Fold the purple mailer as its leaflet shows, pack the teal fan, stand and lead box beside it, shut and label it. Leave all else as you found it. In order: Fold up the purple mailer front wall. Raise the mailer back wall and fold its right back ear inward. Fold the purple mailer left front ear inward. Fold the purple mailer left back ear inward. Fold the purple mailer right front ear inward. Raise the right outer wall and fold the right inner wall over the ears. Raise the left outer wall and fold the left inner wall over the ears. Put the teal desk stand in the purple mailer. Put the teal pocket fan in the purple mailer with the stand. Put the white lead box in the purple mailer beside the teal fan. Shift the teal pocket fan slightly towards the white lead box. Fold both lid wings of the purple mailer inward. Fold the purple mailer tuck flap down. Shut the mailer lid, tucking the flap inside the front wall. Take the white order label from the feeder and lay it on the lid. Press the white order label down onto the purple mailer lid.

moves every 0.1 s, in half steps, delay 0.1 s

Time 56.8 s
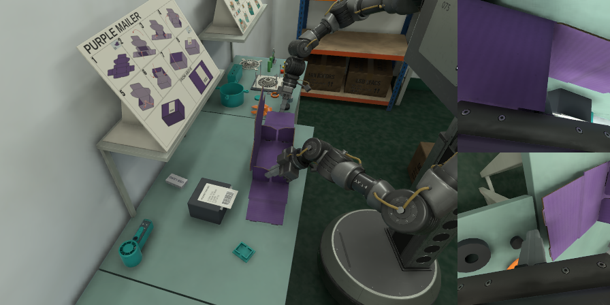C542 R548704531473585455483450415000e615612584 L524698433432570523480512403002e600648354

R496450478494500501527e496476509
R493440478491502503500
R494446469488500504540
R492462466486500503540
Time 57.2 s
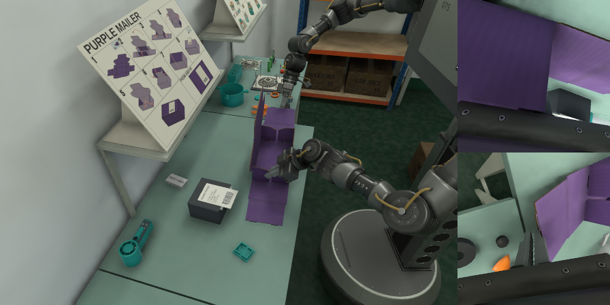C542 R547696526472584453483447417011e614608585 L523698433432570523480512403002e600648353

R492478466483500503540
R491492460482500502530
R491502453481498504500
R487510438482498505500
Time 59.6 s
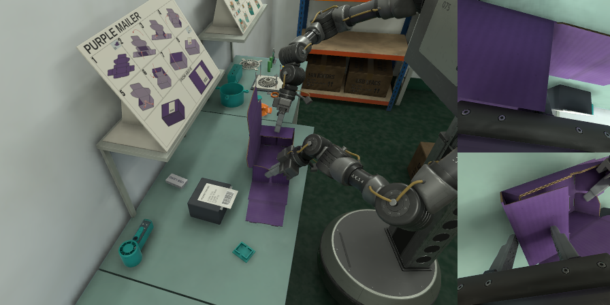C542 R538688483475588460482455413056e588615561 L524698433430570515479500402002e596646356

R497526483561498488500e409472356
R497546486548498489500e438492374
R497564491532498493500 L500506514
R499566502516500498500
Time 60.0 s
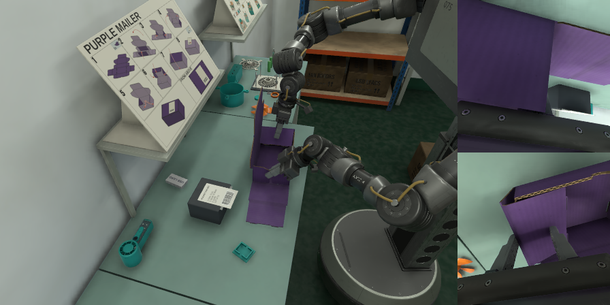C542 R537691481481598497480493402054e571610537 L524698433430570515479500402002e596646356

R503566514508500506500
R505560521504502508500
R504546522503500509489
R503528521503500507500
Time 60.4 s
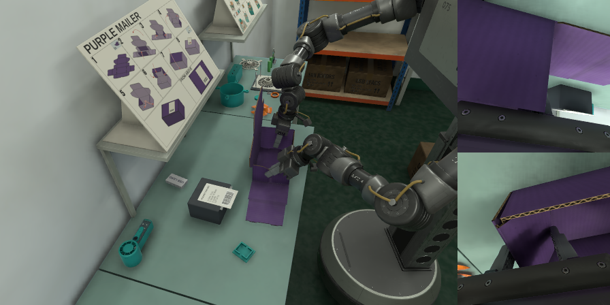C542 R538702481479598504480499402055e573616533 L524698434430570515479500402002e596646357

R503514517503500507460
R501504513502500504460
R502502508502500501466
hold
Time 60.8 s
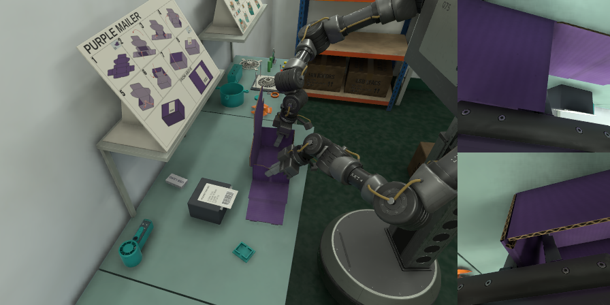C542 R538705484474597505480500402019e575618536 L524698435430570515479500402002e595646357

hold
hold
hold
hold
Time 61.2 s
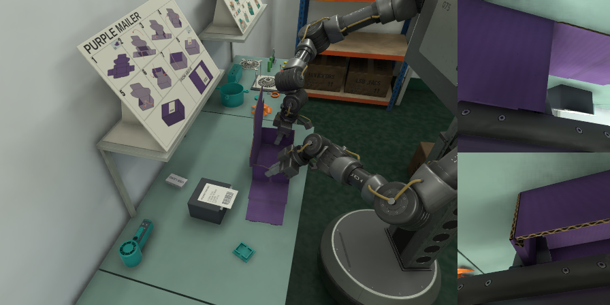C542 R538705485474597506479500402008e575618536 L524698434430570515479500402002e595646357

R498510499498498499509
R500518500
R500526500 L501506503499500497500
R500534500500500500509 L499506502
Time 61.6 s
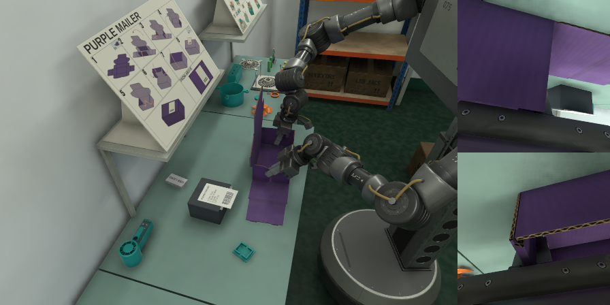C542 R538705485474596506480500402009e575618536 L524698434430570515479500402002e595646357

R500540500
R499544502
R499544502500500500500
R499538502499500502509
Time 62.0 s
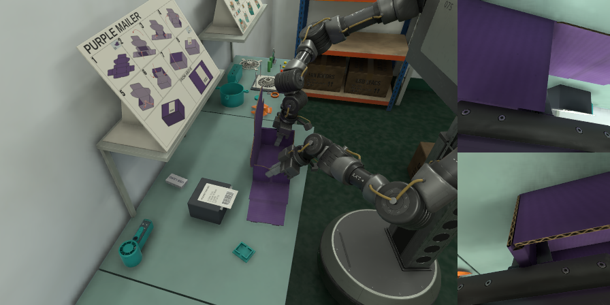C542 R538707485475597505480500402010e575619535 L524698434430570514480500402002e595646357

hold
R498538503
hold
R498534503501502503506 L497506505499500497521
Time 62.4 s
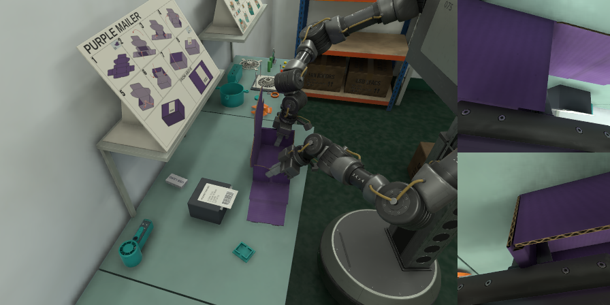C542 R538707484476597505480500402010e575619535 L524698434430570514480500402002e596646357

R498524503 L498504503
R498518503 L502496501502500497519
R498516503 L513470495512498493500
L527448492522496489500
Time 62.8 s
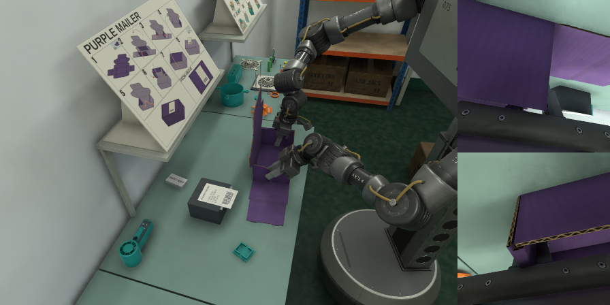C542 R539707484477597505480500402009e575619535 L525697434431571515480501402024e596647357

L529442486532494485500e572542483
L519454479541492482500e584552501
Re502502501 L502478468557486476500e584548508
L490496457568480471500
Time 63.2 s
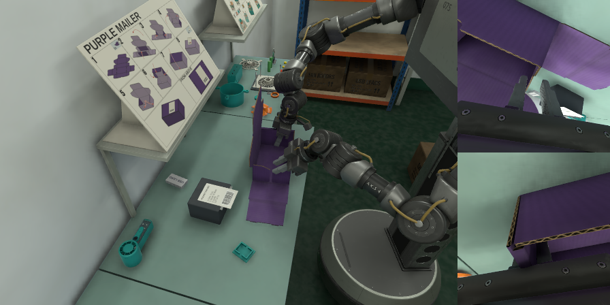C542 R539707485477597505480500402009e575619535 L530687431438573529486527405024e608654354

L487508452573478467500
L482508452566476463500
L480510450550472452500
L478514451532470439500
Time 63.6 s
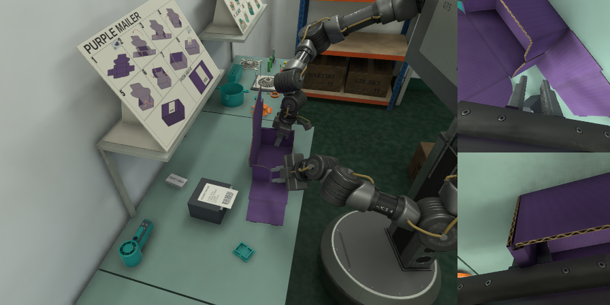C542 R538707485477597505480500402009e575618535 L528687422447567552507565424024e617658353

L476518450515470428500
L478518451505472421497e376418491
L479516449502468422500e374398475
L481516446503460425497e390394469
